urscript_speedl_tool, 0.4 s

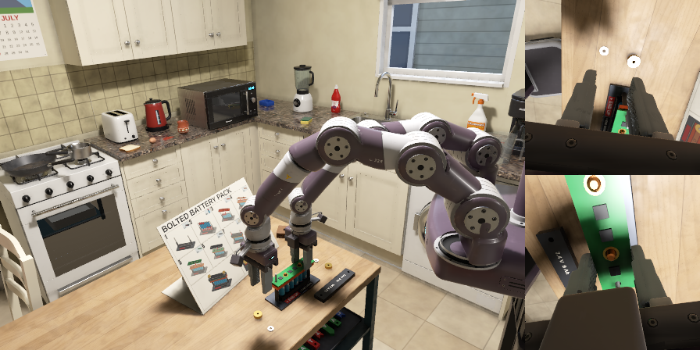R 86 743 991, 1 100 0, -69 1 73, 41. L -40 669 804, 1 100 0, -70 0 72, 36. Base. Camera 831, -2 40 92, 100 5 0

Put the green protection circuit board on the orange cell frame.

speedl(in_tool([-0.001, 0.000, 0.000, 0.02, 0.01, 0.00]), a=5) # right
rq_move(110) # right
speedl(in_tool([0.000, 0.000, 0.000, 0.00, 0.00, 0.00]), a=5) # left
rq_move(158) # left
set_base([0.000, 0.000, 0.000])
